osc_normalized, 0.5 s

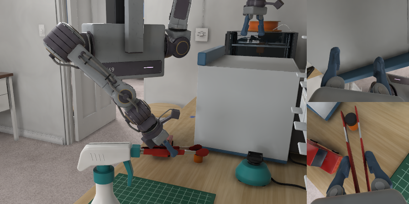R 367 9 67, 0 62 -78, 100 0 0, 30. L 289 398 428, 0 0 -100, 0 -100 0, 72. Base. Camera 1077 -416 451, -86 44 -26, 45 89 1

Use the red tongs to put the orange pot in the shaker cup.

[0.053, 0.050, 0.198, 0.002, 0.006, -0.099, 0.44, 0.000, 0.000, 0.000, 0.000, 0.000, 0.000, -1.00, 0.000, 0.000, 0.000]
